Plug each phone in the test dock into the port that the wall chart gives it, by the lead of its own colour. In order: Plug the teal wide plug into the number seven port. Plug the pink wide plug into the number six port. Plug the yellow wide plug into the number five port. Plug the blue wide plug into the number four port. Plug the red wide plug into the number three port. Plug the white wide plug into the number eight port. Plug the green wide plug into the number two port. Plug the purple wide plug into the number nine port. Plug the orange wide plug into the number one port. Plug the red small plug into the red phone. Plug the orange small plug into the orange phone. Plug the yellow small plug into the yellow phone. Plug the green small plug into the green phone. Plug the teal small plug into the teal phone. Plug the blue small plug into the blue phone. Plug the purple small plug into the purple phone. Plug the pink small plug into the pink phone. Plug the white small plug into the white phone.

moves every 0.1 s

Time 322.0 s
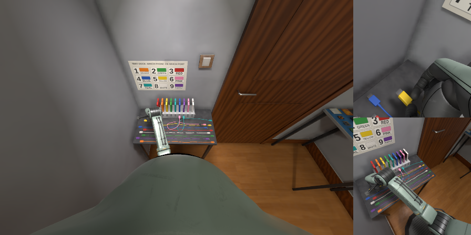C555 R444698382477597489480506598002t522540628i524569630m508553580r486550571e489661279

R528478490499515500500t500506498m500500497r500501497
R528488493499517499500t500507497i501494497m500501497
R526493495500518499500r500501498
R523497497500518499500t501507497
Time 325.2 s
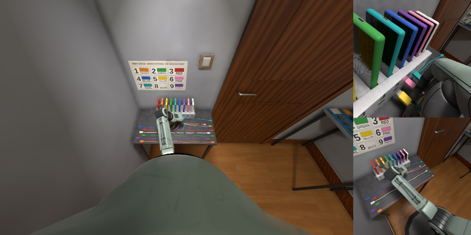C555 R498709390490597521596504527001t522541629i524569631m508554578r486551569e492660281

R500499501495502500500
R500499502492504501500
R500499503490505501500
R500499503491504501500m500499501
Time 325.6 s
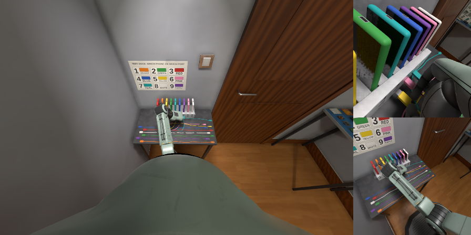C555 R498709390490599511597507521001t522541629i524569631m508554578r486551569e491657288

R500499503494503501500
R500499503
R500499505t501505497m500501499r500500499
R500500505
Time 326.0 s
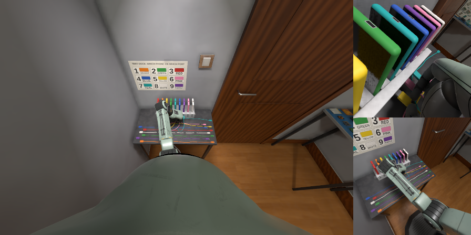C555 R498709391490599506598509518001t521541629i524569631m508553578r486551569e490654293

Rt502506497i501495498
Rt502507497m500500499r500501499
Rt502508496i501494497
Rt502509496i501493496m500500499
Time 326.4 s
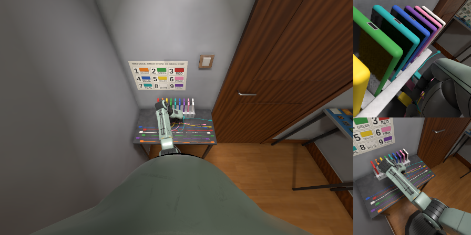C555 R498709391490599506598509518002t521540629i524569631m508554577r486552568e490654294

R499501502m500500499
hold
Rt503511495i502490495
R499500505t503517491i503485491m500500501
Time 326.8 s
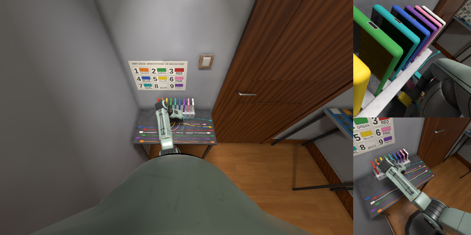C555 R498709391490599506598509518002t521541629i524569631m508554576r486552568e490654294

R499500507t504520490i504483490
R498500510t504520489m500501500
R497500511i503482489m500500499
R498499511
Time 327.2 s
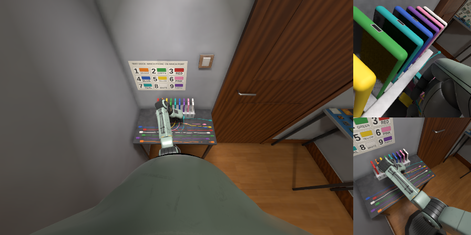C555 R498709393490599505598509518001t519541629i524569631m508554576r486552568e490653296

R498499512
R497500511
hold
hold
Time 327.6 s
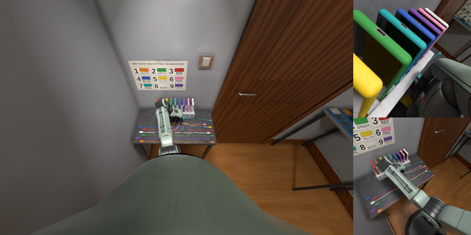C555 R498709395490599506598509518001t519541629i524569631m508554576r486552568e489652297

R498500508
R498500507t503510495i502490495
R499500505t500501500i500499500
R499500503t500499500i500501500
R500501500
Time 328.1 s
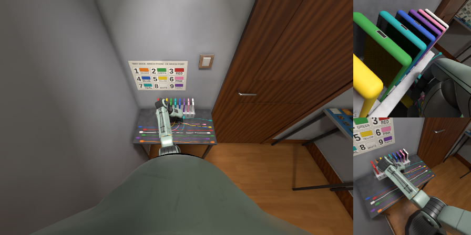C555 R498709394490599506598509518002t518540630i524569631m508554576r486552568e490652296

R501501498t501499500i500502500
Rt501498500
R500502497501502499500t500495500i499506500
R499503496504505497500t500496500i499506500
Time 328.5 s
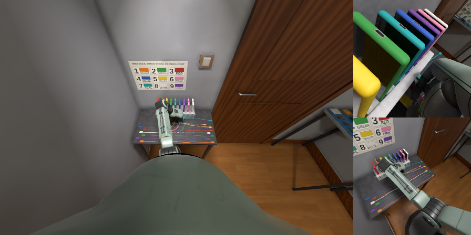C555 R498709393490599507598508517005t519538630i524571631m508554576r486552568e490653295

R498503495507508495500t500498500i499506500
R497503493509511494500
R498503493509511494500
R498503494508510494500
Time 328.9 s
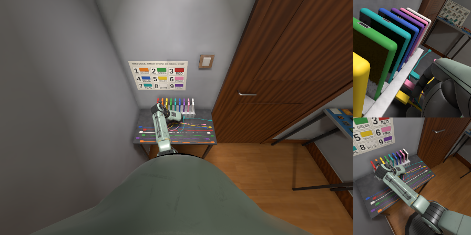C555 R498710391501598520600499503010t519536630i523577631m508554576r486552568e487655291

R498501497505507496500t501500499i500499500m500499503r500499503
R499500499502503498500t502501499i500498500m500499508r500498507
Rt502501500m500498509r500497508
R500500500t502502500m500499508r500498507
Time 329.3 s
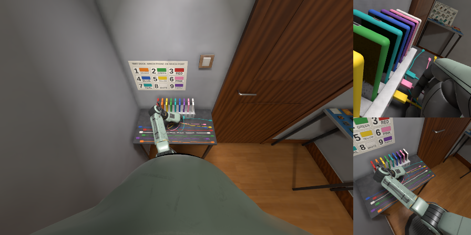C555 R498710390506597524600495496008t520537629i524575631m508552583r486549574e486655291

Rm500500506r500499505
R500501500
R500502501t501500500
R500502502t501501500i501496500m499500501r500500501
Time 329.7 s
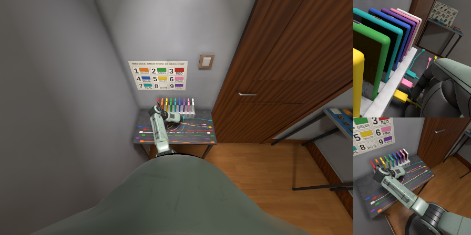C555 R498711391506597524600495497007t522538629i524575631m508552589r486548579e486655291

Rt501503500i501495500
Rt500504500i501495500
Ri500495500
Rt500503500i500495500
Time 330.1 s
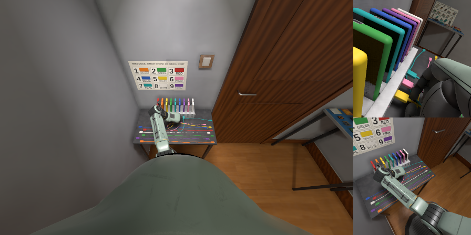C555 R498711391506597524600495497000t522541629i525570631m507552589r486548580e486655291

Rt500503500i500495500
Rt500504500i501495500
Rt500504500i501496500
Rt500504499i500499499
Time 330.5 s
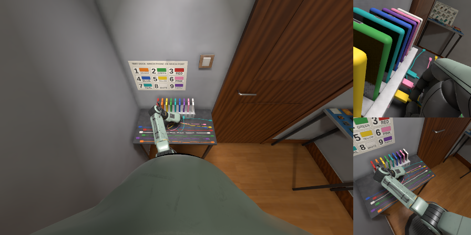C555 R498711391506597524600495496000t522545629i525565632m507552589r486548580e486655291

Rt500505499
Rt500503498i500495498
Rt501507496i502491496m501500497r500500497
Rt501507495i502490495m501500496r500500496
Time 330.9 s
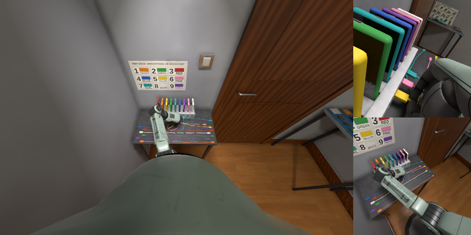C555 R498711391506597524600495496000t522547629i525564631m508552588r486548579e486655291

Rt501508496i502490495m500500496
R500500501t501508496m500500496r500500497
R499500503m500500496r500500497
R499499505t501510495i502489494m500500496r500500497
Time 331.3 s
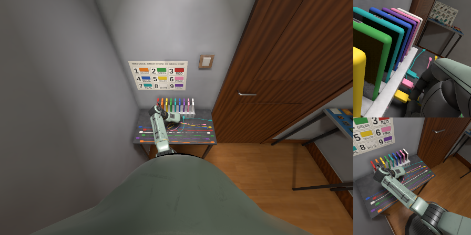C555 R498711391506597524600495496000t522547628i525563631m508552583r486548574e486654292

R498499507t502512493i502487492m500500496r500501497
R497499508t503514492i503486491m500500496r500501497
R497499509t504515491i504484490m500500497r500501497
R497499509t504517491i503483489m500501497r500501497
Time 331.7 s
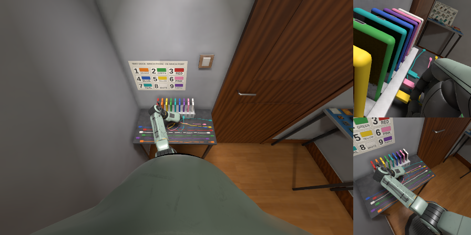C555 R497711392506597524600495496000t520548628i525563631m508552578r486549570e485654293

R497499509
Rt505516491m500502498r500501498
Ri504482489r500502499
hold
R498499506t505513492i503485490m500500501r500500501
R499500502t504505497i501494495m500498504r500498505
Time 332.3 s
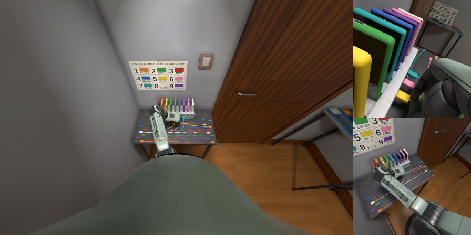C555 R497711392506597524600495496000t519549627i525563631m508554576r486552568e485654293

R500499499t503494500i499506499m500499507r500497509
R500497495t503490502i499510501m500499507r500500508
R499491491t503490502i499510501m500500505r500499507
R499482491t501494501
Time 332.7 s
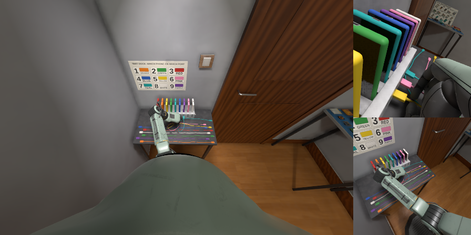C555 R497709389506597524600495497003t523541629i524572631m508553583r486550577e486655289

R495478489499497500500t500499500i500501500m500500506
R487479484498492499500
R481483483498487499500t499498500i499502500
R478490486498484500500t499496500i499503500
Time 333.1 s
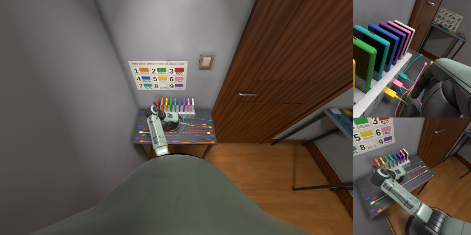C555 R492700383504597523600494508005t522539629i524574631m508553589r486549580e486659282

R478496491498482500500
R479498495499482501500t500498500
R480499497499482501500
R481500498499482501500
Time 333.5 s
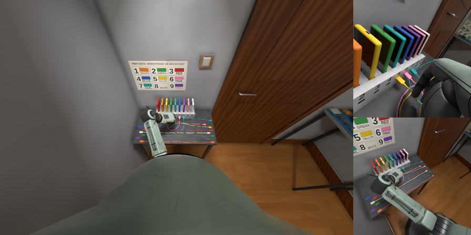C555 R482699380497598521594495535010t522536629i523577631m508553589r486549580e487661275

R481500498499482502500
R481501498499482502500
R481500499499482502500
R481500499499482502500
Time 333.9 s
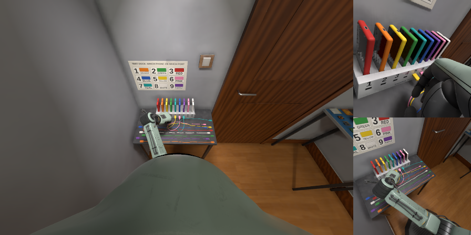C555 R473699380490598517580498559010t522535629i523577631m508553589r486549580e488663270

R481501499499482502500
R480500499499482502500
R481500499499482502500
R481500499499482502500
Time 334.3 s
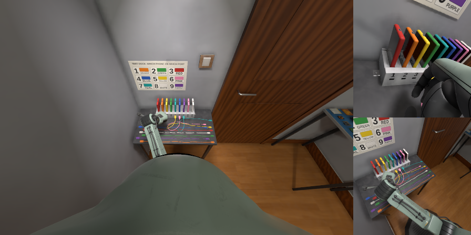C555 R464699379484598512561501580010t522535629i523577631m508553589r486549580e490664268

R481500499499482502500
R481500499499482502500
R481501499499482502500
R480500499499482501500
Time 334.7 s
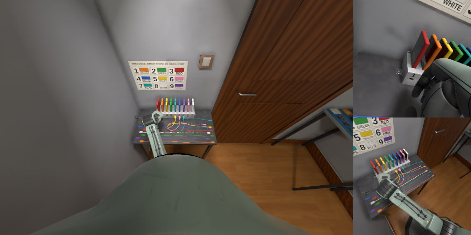C555 R456699379479598505536503593010t522535629i523577631m508553589r486549580e490664268

R480500499499482501500
R481500499499482502500
R480501500499482502500
R479502500499482502500
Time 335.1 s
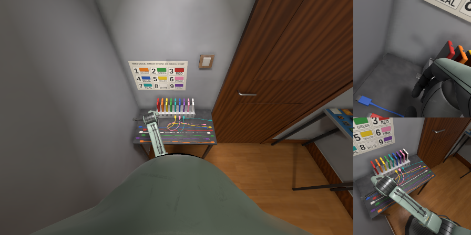C555 R446699378478597497509505599010t522535629i523577631m508553589r486549580e489663271

R477505499499483502500
R475510499499484502500
R474515500499488502500
R477519501499495501500
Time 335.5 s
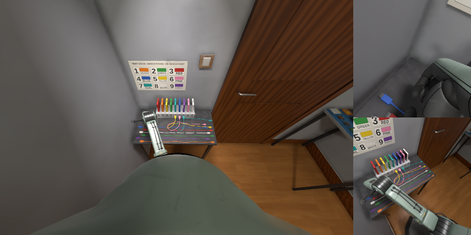C555 R435704378477597490485507599010t522535629i523577631m508553589r486549580e487661275

R484517500
R493508500
hold
hold
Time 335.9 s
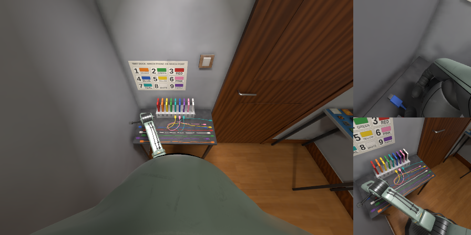C555 R431708378477597489484507599010t522535629i523577631m508553589r486549580e486661276

hold
R494509502500499500500t500501500
R489517504
R491517503
